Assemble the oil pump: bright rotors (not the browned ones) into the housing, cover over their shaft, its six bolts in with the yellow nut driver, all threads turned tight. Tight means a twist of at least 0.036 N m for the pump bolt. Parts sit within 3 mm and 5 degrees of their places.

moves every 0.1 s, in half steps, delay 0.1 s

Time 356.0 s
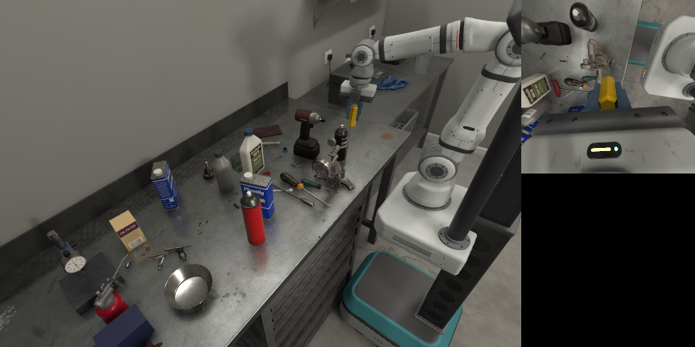C540 R570642485495600502581505442025e652569437

R497498497495628503500
R498498502493628503500
R502500498495628505500
R500500498495628505500
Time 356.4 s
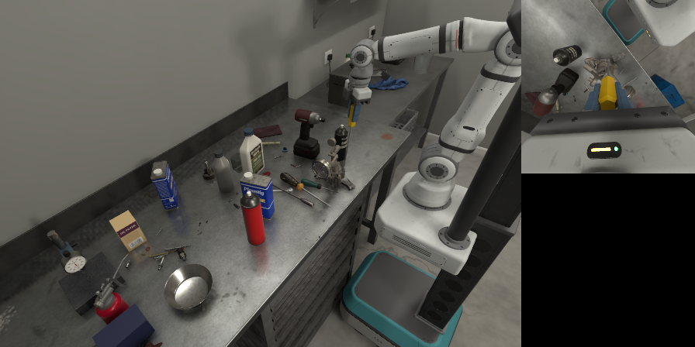C540 R569642485496600502506502400025e652569438

R498498498495628503500
R496498501493628503500
R502500502493628505500
R500500500495628505500
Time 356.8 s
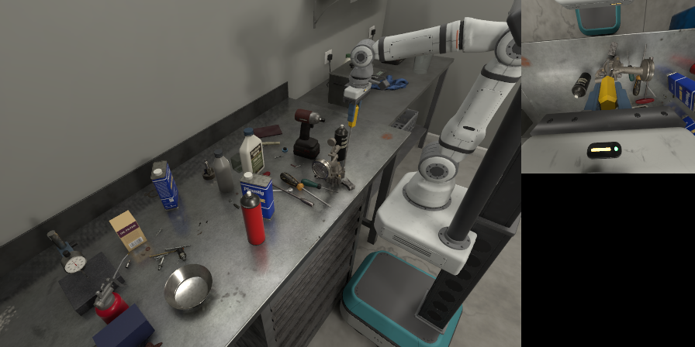C540 R569642485496600501419498441025e652569437

R502500500495628505500
R497498503493628503500
R501498504493628505500
R498498500495628503500
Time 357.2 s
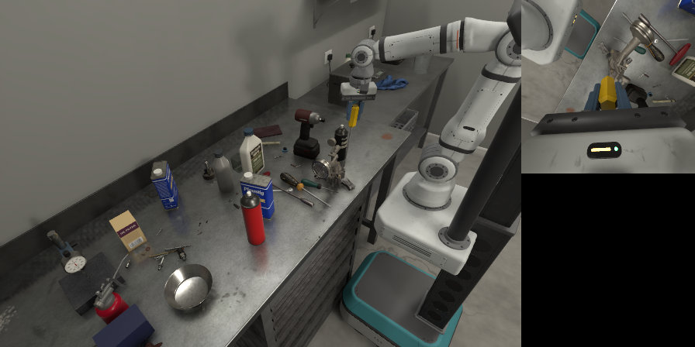C540 R570642485495600501401495515025e652569437

R499500496497628503500
R498500500495628503500
R502500500495628505500
R502498500495628505500
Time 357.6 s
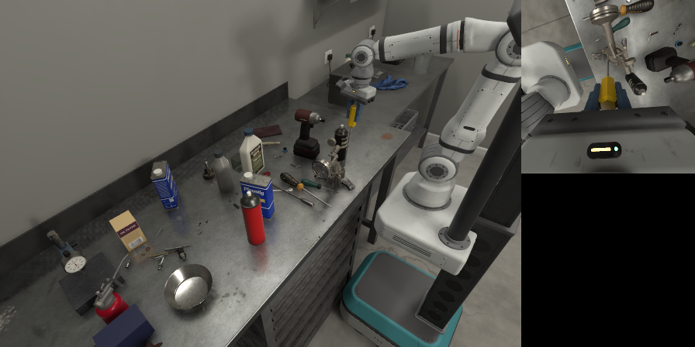C540 R570642485495600502449496586025e652569437

R498498500495620503500
R496492499498578502500
R500488500500524502500
R500490502502458500500
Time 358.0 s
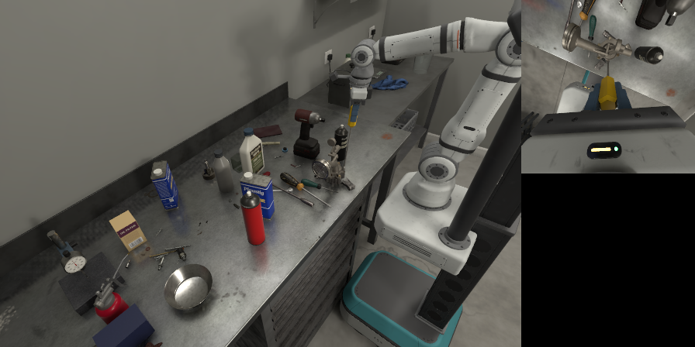C540 R570641485496600502524499597025e652569437

R502494502504406499500
R502500500507378497500
R502500498507374497500
R502498500505374497500
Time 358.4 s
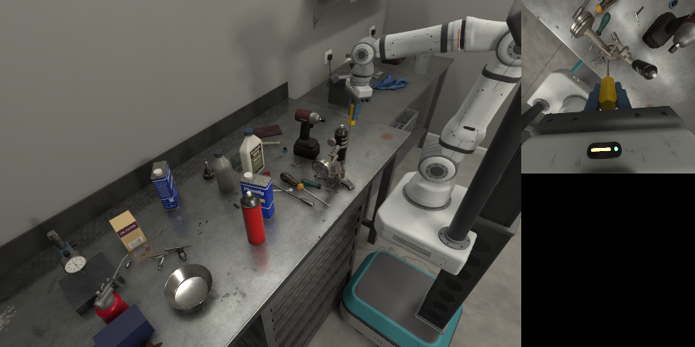C540 R570640485495600502463496593025e653569437

R500498502505372497500
R499500504505372497500
R502500498507372497500
R500500498507372497500
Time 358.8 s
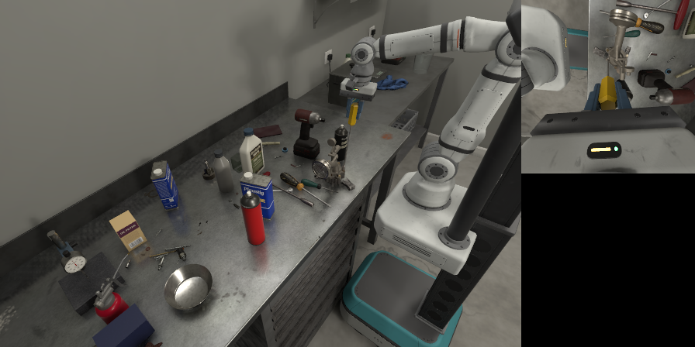C540 R570640486495600501409495540025e652569437

R500500498507372497500
R500498502505372497500
R500498502505372497500
R504500499506372499500
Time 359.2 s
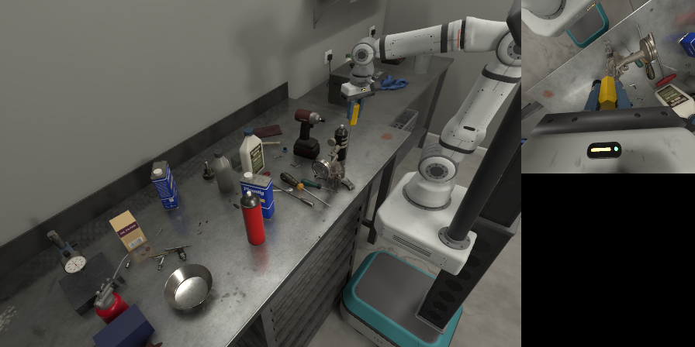C540 R570640485496600501417497445025e652569437

R504500499506372499500
R502498498507372497500
R500498500507372497500
R500500500507372497500
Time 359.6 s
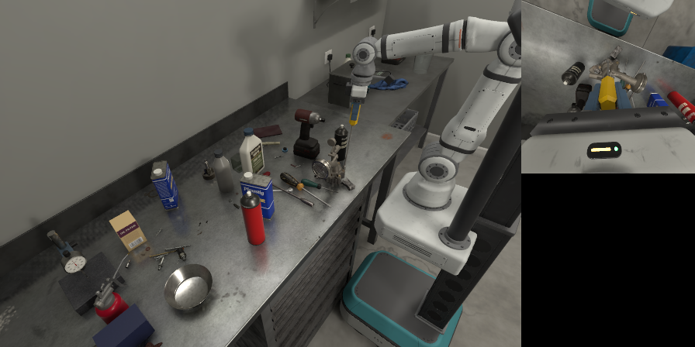C540 R570640485495600502491501400025e653569437

R504500499506372499500
R500498498507372497500
R500500500507372497500
R500500500507372497500
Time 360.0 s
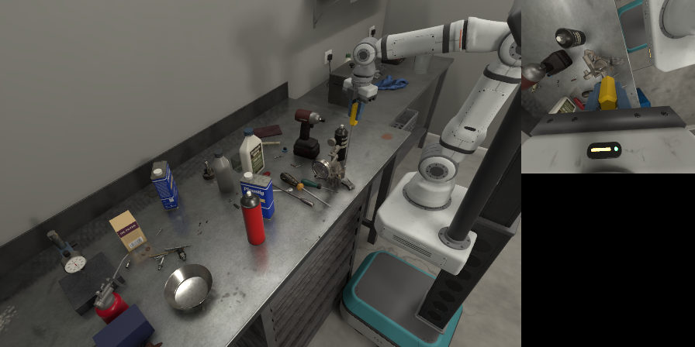C540 R571640485495600502571505430025e653569437

R503500505504372499500
R496498501505372497500
R495500497507380497500
R497502497504422499500
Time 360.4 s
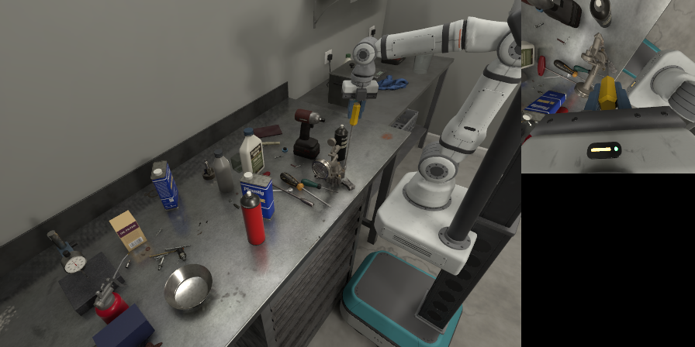C540 R571640486495600501600505500025e653569437

R502500498502468500500
hold
hold
R500500498500500500500
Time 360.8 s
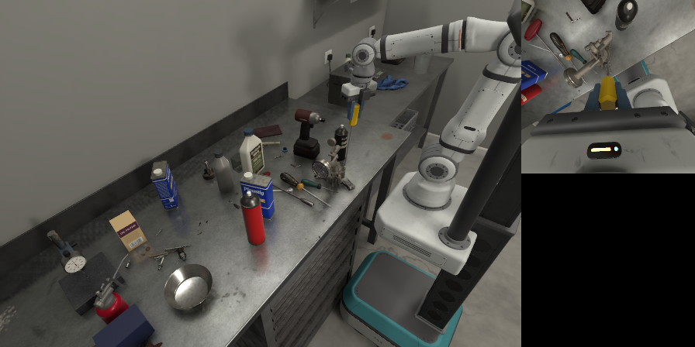C540 R570641485495600502594504535025e653569437

hold
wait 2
R500500500
R500502500500498500500
R498502502
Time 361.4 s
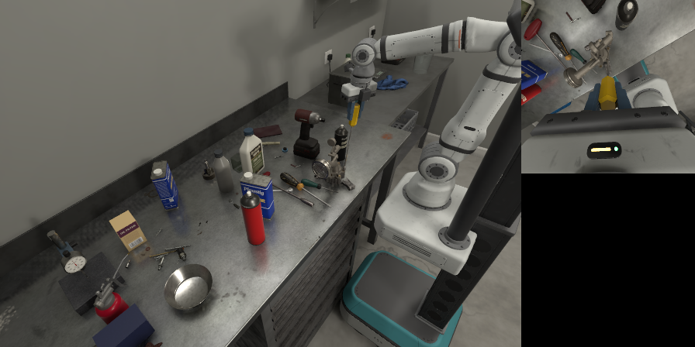C540 R570641485495600502594504535025e653569437

R496500501
R494500501
R494502501
R498504500
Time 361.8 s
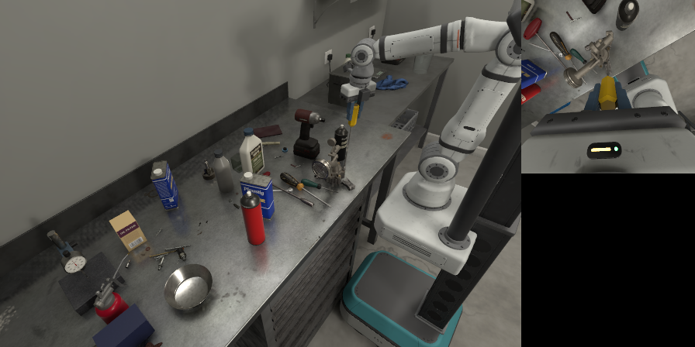C540 R570641485496600502593503536025e652569437

R502504498
R502502498
hold
hold
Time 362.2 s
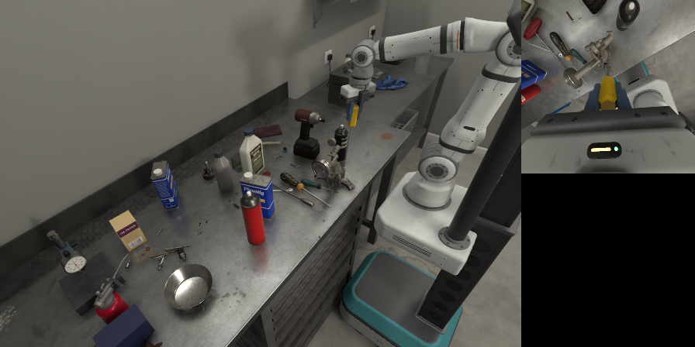C540 R570642485495600502593503536025e652569437

R502500502496548501500
R503500503493596503500
R502498500493622503500
R496498499494624501500
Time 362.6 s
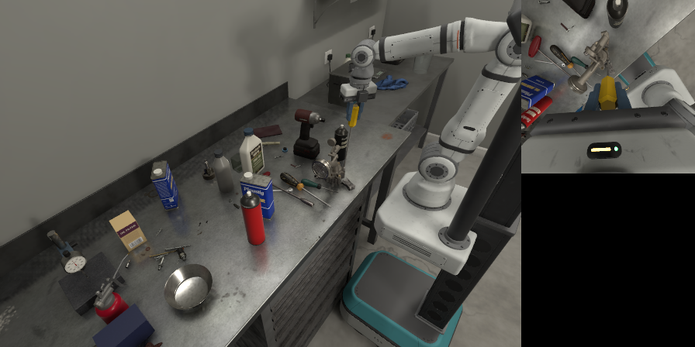C540 R570642485495600502600505505025e652569437

R497498497494626501500
R500500500493626503500
R504500501493624505500
R500500500493624503500
